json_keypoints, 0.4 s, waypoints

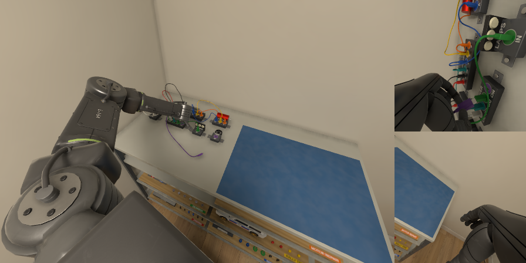R 344 -419 310, 1 0 -100, 100 1 1, 81, tips 13 -10 103, 18 89 104, 3 90 105, -11 90 102, -24 88 86. L 560 513 90, -10 66 -74, -99 -13 1, 3, tips 15 -27 90, 15 -48 92, 5 -38 53, -9 -36 47, -18 -35 43. Base. Head 37 46. Camera 117 48 624, 56 42 -72, 60 -80 0
{"right": {"points": [343.2, -419.1, 429.8, 293.6, -419.5, 309.5, 394.1, -418.7, 310.0], "thumb": [12.5, -10.4, 103.3], "index": [17.7, 89.0, 104.3], "middle": [3.3, 89.6, 105.3], "ring": [-10.5, 89.9, 102.2], "little": [-23.7, 87.9, 85.7]}, "left": {"points": [571.3, 433.0, 179.2, 548.1, 511.1, 90.4, 571.3, 514.3, 90.1], "thumb": [14.7, -26.9, 90.4], "index": [15.4, -48.2, 91.8], "middle": [5.3, -37.6, 52.6], "ring": [-8.8, -35.7, 47.3], "little": [-18.2, -34.7, 42.9]}, "base": [0.0, 0.0, 0.000], "head": [0.638, 0.799]}

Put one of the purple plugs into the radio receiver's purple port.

{"right": {"points": [343.3, -419.2, 429.7, 293.5, -419.6, 309.5, 394.1, -418.8, 309.9], "thumb": [12.5, -10.3, 103.3], "index": [17.8, 89.0, 104.3], "ring": [-10.6, 89.9, 102.2]}, "left": {"points": [596.7, 445.9, 137.5, 575.3, 528.2, 52.2, 595.2, 530.9, 52.2], "thumb": [15.7, -36.3, 86.2], "index": [17.3, -38.8, 86.2], "middle": [5.3, -37.7, 52.5], "ring": [-9.0, -35.9, 47.1], "little": [-17.9, -34.7, 42.8]}}
